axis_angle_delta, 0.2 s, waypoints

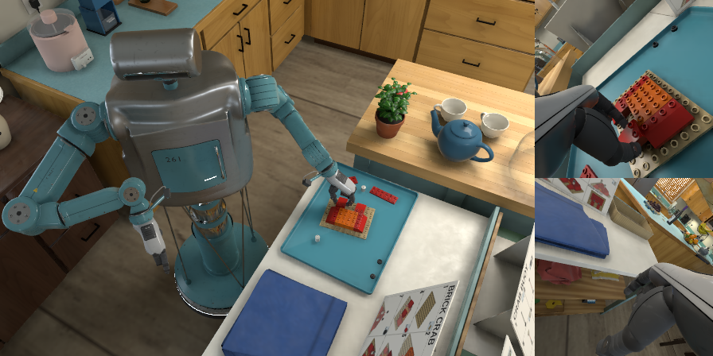R 352 -123 983, 0 0 -100, 99 16 0, 54, tips 15 0 124, 16 95 125, 6 43 74. L 201 470 856, 0 0 -100, -55 -84 0, 15, tips 15 -25 124, 15 -66 125, 7 -44 63. Base. Camera 1050 115 2130, -62 8 -78, 19 98 -6

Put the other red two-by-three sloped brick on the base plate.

right position: 0.0 0.0 0.0; gripper: 5.5; thumb: 0.0 0.0 0.0; index: 0.0 0.0 0.0; middle: 0.0 0.0 0.0
left position: 0.0 0.0 -0.5; gripper: 0.0; thumb: 0.2 -2.0 -0.6; index: 0.3 1.9 -0.6; middle: 0.0 -0.1 0.0
base: 0.0 0.0 0.0
